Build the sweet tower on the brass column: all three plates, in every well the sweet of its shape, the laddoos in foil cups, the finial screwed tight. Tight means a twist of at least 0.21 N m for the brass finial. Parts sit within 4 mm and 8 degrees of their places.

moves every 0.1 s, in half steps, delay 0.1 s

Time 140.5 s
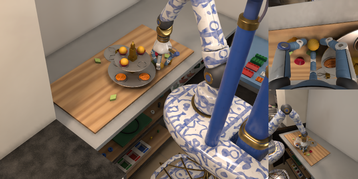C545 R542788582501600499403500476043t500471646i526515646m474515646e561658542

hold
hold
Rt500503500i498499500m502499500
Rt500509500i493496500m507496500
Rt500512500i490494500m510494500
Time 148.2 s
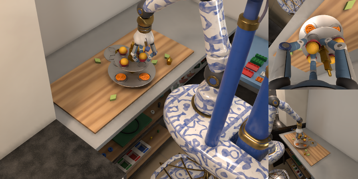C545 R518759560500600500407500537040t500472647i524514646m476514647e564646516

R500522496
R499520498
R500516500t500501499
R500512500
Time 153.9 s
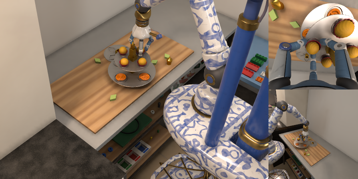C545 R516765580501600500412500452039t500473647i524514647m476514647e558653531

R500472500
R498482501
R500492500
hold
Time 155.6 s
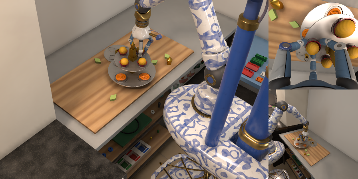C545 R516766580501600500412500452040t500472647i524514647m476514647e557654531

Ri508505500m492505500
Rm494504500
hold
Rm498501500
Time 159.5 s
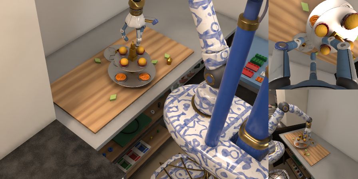C545 R510756586500600501434500425056t500464647i531518646m469518647e558654533

R519504477
R509502491
R501500497499500498500
R500500500
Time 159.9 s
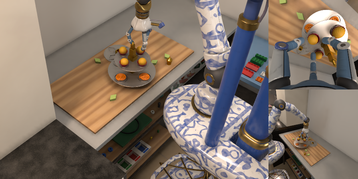C545 R516755580500600500434500425056t500464647i531518646m469518647e562651528

hold
R500508500
R500524500
R500536500
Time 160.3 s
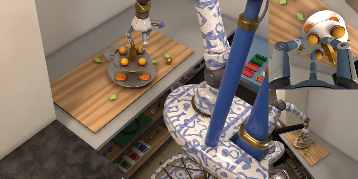C545 R516756580500600500434500425056t500464647i531518646m469518647e562651529

R500540500
R500534500
R500526500
R500514500e489504501
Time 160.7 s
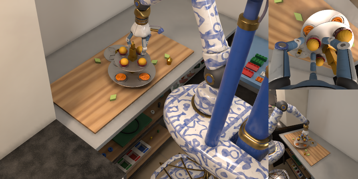C545 R515764580501600500434500425056t500464647i531518646m469518647e559653532

R500506500
hold
hold
hold
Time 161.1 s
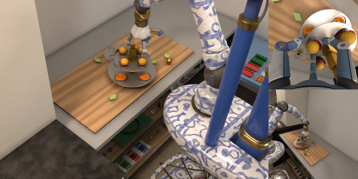C545 R515766580500600500434500425056t500464647i531518646m469518647e558654532

Rt500506500i496498500m505497500
hold
Rt500506500i496498500m505497500
Rt500504500i496497500m504498500
Rt500502500i499499500m502499500
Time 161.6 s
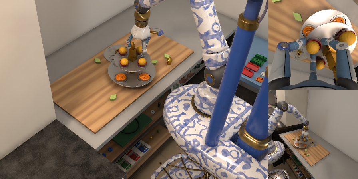C545 R515766580500600500434500425046t500470647i527516646m473515647e558654532

Rt500505499i495497499m507496498
Rt500501500i498499500m501499500
hold
Rt500499500
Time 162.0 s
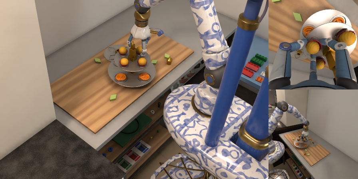C545 R515766580500600500434500425038t500473647i525514646m477513646e558654532

R502498499
R503500496
R503500496
hold
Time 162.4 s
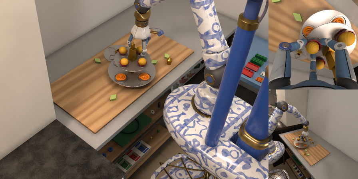C545 R516766580500600500434500425039t500472647i524514647m476513647e558654532

hold
Rt500498500i502501500m498501500
Rt500492500i506504500m493504500
Ri507504500
Ri505503500
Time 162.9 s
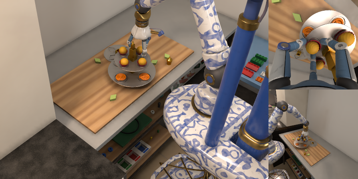C545 R516766580500600500434500425047t500468647i527516647m473515647e558653532

hold
hold
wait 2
R503498496t500505500i496497500m505497500
R504498494
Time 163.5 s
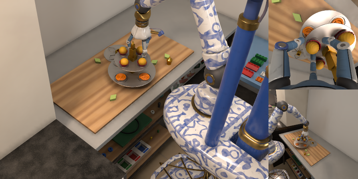C545 R516766580500600500434500425055t500464647i531518647m469517647e558653532

Rt500505500i496497500m505497500
R500500500t500505500i496498500m504498500
Rt500503499i496498499m505498498
Rt500502500i498499500m502499500
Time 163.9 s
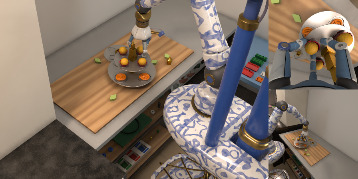C545 R516766579500600500434500425042t500471647i526515647m475514647e559653531

Rt500502499i497499499m504498499
Rt500504499i495497498m505497498
hold
Rt500501500i499500500m501499499
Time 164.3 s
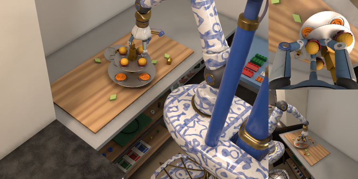C545 R516766579500600500434500425037t500473646i523513646m478513646e559653531

Rt500495501i505503501m495502501
Rt500491501i509505502m490505502
Rt500491500i508505501m491505501
Rt500495500
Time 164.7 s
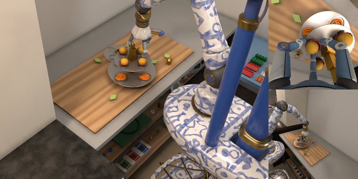C545 R516766579500600500434500425047t500468647i527516646m473515647e559653531

hold
hold
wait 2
R500482500
R499464503
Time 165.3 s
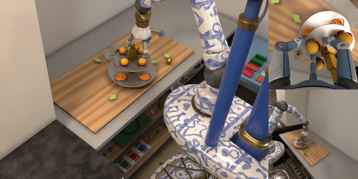C545 R516766579500600500434500425055t500464647i531518647m469518647e559653531

R489452513
R474450529
R456466550
R440490567500498500500
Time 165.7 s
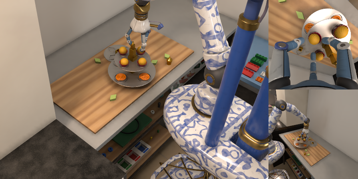C545 R514756582500600500434500425055t500464647i531518647m469518646e560652530

R435516574
R438536572500498500500
R443554565
R449566558501498502500
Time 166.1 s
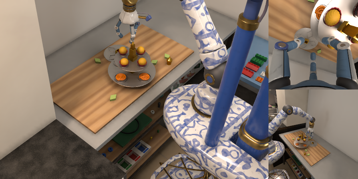C545 R500758597501600499435500424055t500464647i531518647m469518646e550664542

R458576546
R471578535
R482564523
R492546511
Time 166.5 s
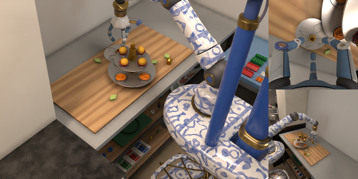C545 R491774608501600499436500424055t500464647i531518647m469518646e541680553

R497524504
R500508500
hold
hold
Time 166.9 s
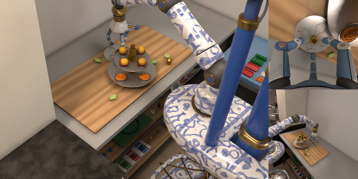C545 R490780609501600499436500424055t500464647i531518647m469518646e539684554

R500516500t500503500i498498500m502499500
R497532499t500505500i496497500m504498500
R497540499t500505500
R500538500t500505500i496498500m504498500
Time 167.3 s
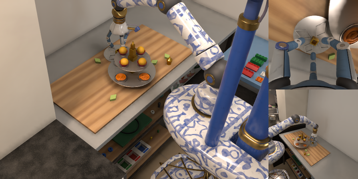C545 R490783609501600500436500424051t500467647i529517647m471517646e539686555

R502530499t500502499i497498499m503498499
R502522499500502500500t500505498i494497498m506497498
R500510500t500501500i499500500m501500500
Rt500503499i496498499m504498499
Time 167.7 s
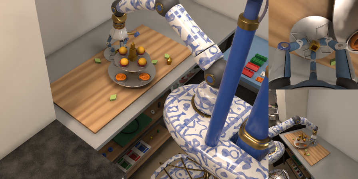C545 R490790609501600500435500424041t500472646i525514646m475514646e538689556

Rt500502500
Rt500499501i502501502m498501502
Rt500500501i501501502m499500502
Rt500503501i499499502m501499502
Ri498499501m502498501
Rt500504501i497498501m503498501
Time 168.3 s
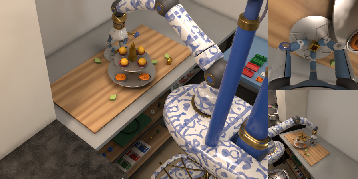C545 R490790609501600500435500424035t500474646i522512646m478513646e538689556

Rt500505500i496498500m504498500
Rt500505500i496498500m504498500
Rt500501500i495498500m504498500
Ri500501500m504498500
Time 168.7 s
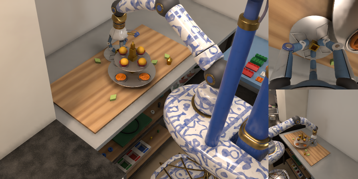C545 R490790609501600499435500424028t500479647i520511647m481511646e538689556

Rt500505498i495497498m505497498
Rt500513494i486492493m513493493
Rt500520490i477487487m521488487
Rt500520490i477487486m523487486
Ri478490487m522489487
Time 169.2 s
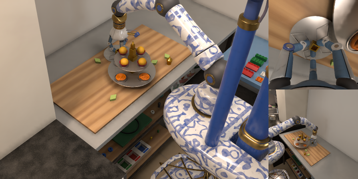C545 R490790609501600500435500424022t500481646i517508645m483508645e538689556

R499500498
R498488501i478491488m522491488
R496478506t500514493i480493490m520493490
R490480525t500512494i483495492m517494492
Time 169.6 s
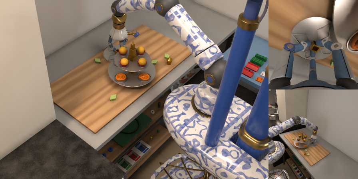C545 R490790609501600500435500424020t500483646i517508645m483507645e537689556

R483486538t500511495i484495493m516495493
R490476528t500512494i481494491m519494491
R503456510t500514493i479493489m522492488
R517432494t500516492i476491487m524491486
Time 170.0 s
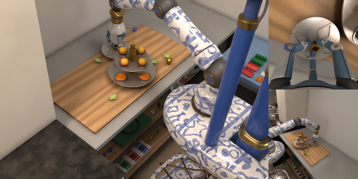C545 R487785615501600499435500424020t500484645i517508645m483508645e537693558

R528420484
R533412476t500515492
R536412470e530426462
R537416463
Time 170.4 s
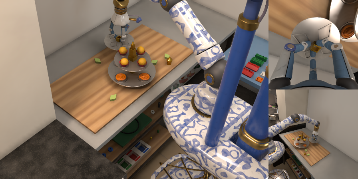C545 R493769612501600500435500424019t500484645i517509645m483508645e542680554

R537418458
R536420452i476492486m524492486
R535424446
R533430438
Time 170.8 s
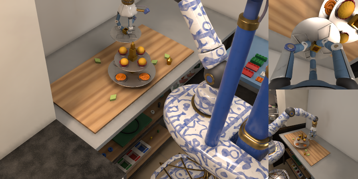C545 R501752604500600500435500424019t500485645i517509645m483508645e550665544

R530436431
R523446423
R517458415
R509478412
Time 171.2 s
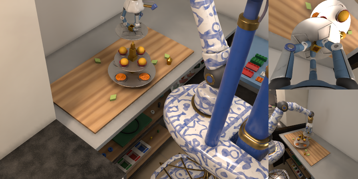C545 R507738589500600500435500424019t500485645i517509645m483508645e559653531

R502494416498500496500
R495508437t500513493i475492486m524493487
R493514461
R496510484
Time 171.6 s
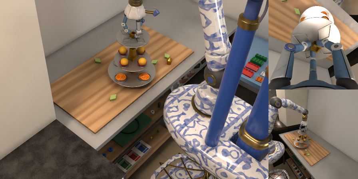C545 R508736572501600500435501424019t500485645i517509645m483508645e564647521

R499502494
hold
hold
R504508503499502503500
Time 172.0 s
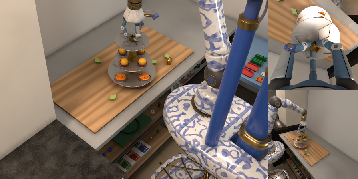C545 R507738570502600500435501424019t500485645i517509645m483508645e564647520

R507518505498502505500
R506520504i474493486m525494487
R503520501
R500518500
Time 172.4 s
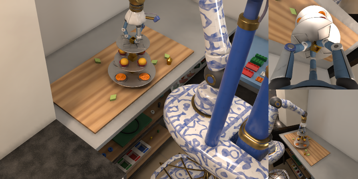C545 R508741570499600499434499425019t500485645i517509645m483509645e564647521

R500516500t500511494i475494486m525494486
R500508500
hold
hold
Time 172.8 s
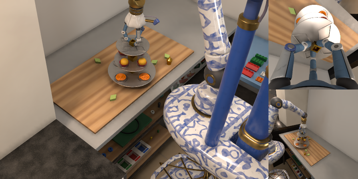C545 R508745570499600499434499425019t500485645i517509645m483509645e563648522

R500510500500498500500
R500520500
R500520500
R502516499
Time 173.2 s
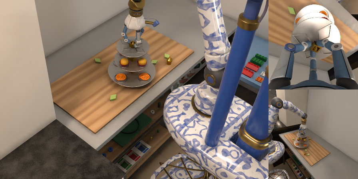C545 R508748570499600499435499424019t500485645i517509645m483509645e563648523

R502508499
Rt500510495i474494486m526494486
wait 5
Rt499509496m526495486
Rt500507496i478494488m523495488
Rt500503498i490498496m510498496
Rt500499500i500500501m500500501
Rt500499500i501501500m499501500
Rt500497501i501501500m499501500
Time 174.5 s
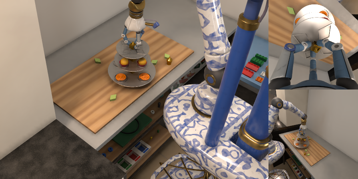C545 R508749570499600499435499424020t500485645i518509646m482509646e562649523

R501504502t500497501i501502500m499502500
Rt500494500i504503500m496503500
Rt500490501i508506501m492506501
Rt500490501i510506501m491507501
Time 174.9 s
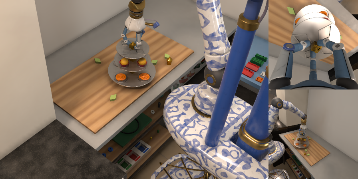C545 R508749570499600499435499424027t500480645i520511645m481510645e562649523

Ri510506502m490507502
Ri509505502m492505502
Ri507504502m493504502
Rt500499500
